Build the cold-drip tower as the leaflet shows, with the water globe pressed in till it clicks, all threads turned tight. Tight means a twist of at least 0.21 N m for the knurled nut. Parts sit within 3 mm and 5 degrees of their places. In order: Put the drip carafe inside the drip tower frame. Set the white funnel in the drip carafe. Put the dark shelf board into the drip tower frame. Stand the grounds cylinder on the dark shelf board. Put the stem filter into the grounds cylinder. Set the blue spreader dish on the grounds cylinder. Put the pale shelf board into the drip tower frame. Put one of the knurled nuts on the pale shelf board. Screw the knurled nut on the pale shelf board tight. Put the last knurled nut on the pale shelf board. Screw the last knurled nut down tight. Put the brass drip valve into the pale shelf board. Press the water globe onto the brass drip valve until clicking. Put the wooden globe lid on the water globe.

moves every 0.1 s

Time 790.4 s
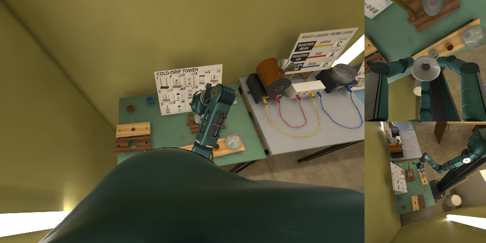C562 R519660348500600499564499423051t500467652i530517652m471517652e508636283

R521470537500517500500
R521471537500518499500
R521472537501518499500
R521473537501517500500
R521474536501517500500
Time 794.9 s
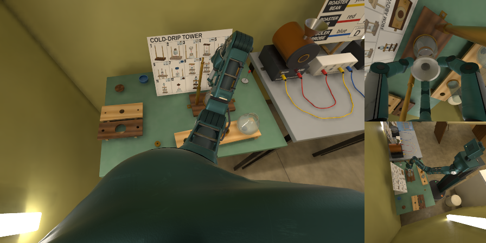C562 R537638380499600499516499401052t500467652i530517652m471517652e519613310

R500519499
R500518500
R500517500
R500514500
R500508499i491494497m509493497
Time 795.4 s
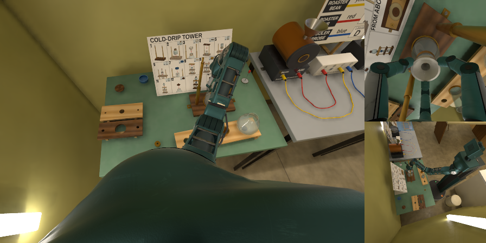C562 R538647380499600499516499401052t500467652i530517652m471517652e518616307

hold
R500500500m509493497
Rm509493497
Rm509493497
R499501500m509493497
R499503500501500500500m509493498
R499504500m509493498
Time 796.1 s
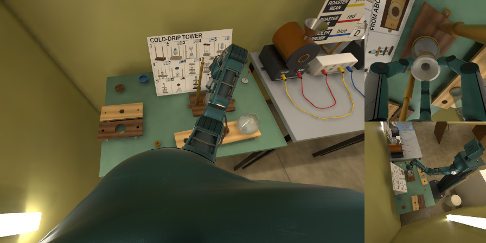C562 R537648380499600500516500401052t500467652i530517652m471517653e518617307

R500504500m509493497
R500504500m509493497
R500505500m509493497
R500504500m509493497
R500503500m509493497
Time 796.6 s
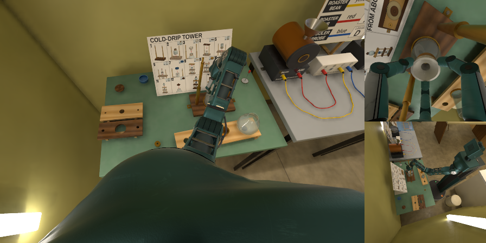C562 R537650380499600500516500401051t500467652i530517652m471517653e518618306

R500502500m509493497
R500502500m509493497
Rm509493497
Ri491494497m509493497
Rt500506498i493496498m507495498
Rt500502499i498498499m502498499
R500501500t500499500i501500500m499500500
R500500500t500499500m499501500
R500498500t500498500i501501500m499501500
R500491500t500498500i502501500m498501500
R500481500t500494500i505503500m494503500
